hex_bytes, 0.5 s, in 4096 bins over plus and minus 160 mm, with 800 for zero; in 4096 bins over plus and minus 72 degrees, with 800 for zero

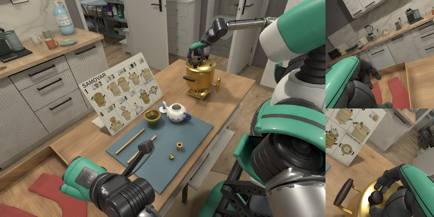R 148 456 893, 0 100 0, -75 0 66, 32, tips 15 23 124, 24 70 125, 6 70 125, -10 40 66, -22 39 59. L -218 419 241, -34 86 37, 83 46 -31, 32, tips 16 -14 124, 15 -79 126, 6 -44 74, -10 -40 66, -21 -39 60. Base. Camera 699, -4 65 76, 100 6 0

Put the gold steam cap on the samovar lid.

ACA6F975B7FE801744AF7800800800800800800800800800800800800800800800800800800800800800AA0800800800800800800800800800800800800800800800800800800
